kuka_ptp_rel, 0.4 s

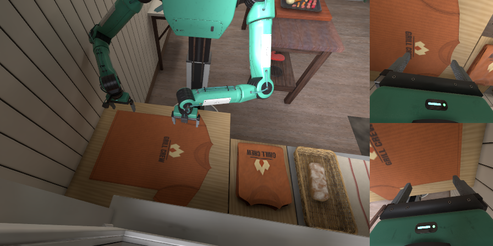R joints 7 51 -25 112 49 -92 33, 443 -372 1029, 0 0 -100, 0 -100 0, 110. L joints 43 14 -67 96 45 -100 68, 501 -3 1050, 0 0 -100, 0 100 0, 110. Torso joints 930. Base. Camera 980 77 1871, -50 -9 -86, -16 99 -1

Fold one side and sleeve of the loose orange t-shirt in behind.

R: PTP_REL {A1 1.14, A2 -0.93, A3 0.41, A4 -1.61, A5 0.05, A6 -0.74, A7 1.64}
R: GRIP(105.0)
L: PTP_REL {A1 0.40, A2 0.37, A3 0.41, A4 -0.84, A5 0.42, A6 0.28, A7 -1.04}
L: GRIP(105.0)
